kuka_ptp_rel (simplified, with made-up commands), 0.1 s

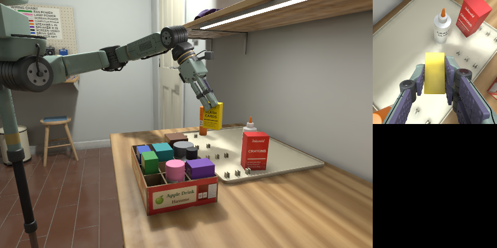R joints -52 97 77 111 90 67 -18, 778 -130 953, 42 -39 -82, -70 -72 -1, 27. Torso joints 617. Base. Camera 495 -831 1082, 26 93 -26, 96 -27 2

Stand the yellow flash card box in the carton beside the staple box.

PTP_REL {A1 -0.70, A2 0.08, A3 -1.58, A4 2.30, A5 -2.32, A6 0.83, A7 1.75}
GRIP(17.3)
